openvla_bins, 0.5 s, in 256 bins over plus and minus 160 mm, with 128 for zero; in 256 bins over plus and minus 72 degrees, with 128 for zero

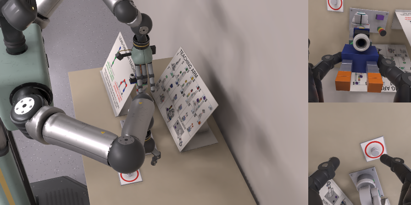R -45 227 1513, -3 70 71, -100 -2 -2, 65, tips 0 -42 145, 23 102 130, 0 41 146, -23 101 131. L -50 -103 1524, -2 71 71, -27 -69 68, 46, tips 0 32 145, 23 -82 144, 0 -31 146, -23 -85 142. Base. Camera 1432, 3 -71 -71

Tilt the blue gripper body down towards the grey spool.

128 128 128 128 128 128 133 128 128 128 128 128 128 128 128 128 128 128 128 106 137 130 128 127 128 62 128 128 128 128 129 128 128 128 128 128 132 129 128 128 128
